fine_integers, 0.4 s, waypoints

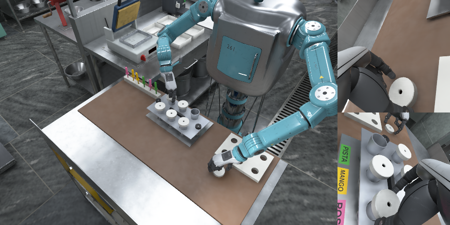R 385 -199 968, 1 -1 -100, 62 79 0, 34, tips 15 11 124, 15 76 125, 7 45 62. L 540 199 884, 0 0 -100, -71 71 0, 41, tips 15 -8 125, 15 -84 126, 6 -44 74. Base. Camera 1056 378 1798, -51 -45 -73, -65 76 -2
38471,-19906,96787,10252,29585,-101,3404,1475,1149,12445,1461,7615,12547,662,4489,6243,53952,19874,88412,12004,-29007,-6,4067,1531,-824,12463,1524,-8419,12563,606,-4364,7391,0,0,0

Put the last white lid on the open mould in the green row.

38527,-19798,98121,10250,29583,-94,4867,1470,256,12444,1461,8877,12547,662,4389,6800,53972,19883,87714,12034,-29054,82,3301,1536,-1214,12464,1526,-7707,12563,608,-4365,7403,-3,-45,-11
